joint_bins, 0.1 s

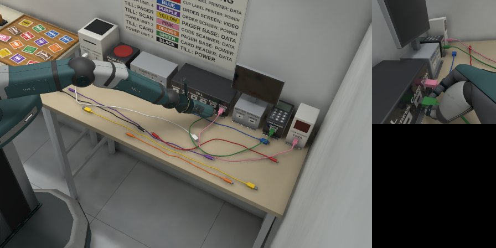R joints -46 80 48 -2 66, 611 624 889, -5 74 -67, 100 -2 -9, 4, tips 11 35 124, 15 62 126, 7 45 63. Torso joints 711. Base. Camera 1001 -458 2039, -28 61 -74, 88 47 6

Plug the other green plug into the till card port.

128 129 123 134 123 0 128 128 128 128 128 128 128 128 128 128 128 128 128
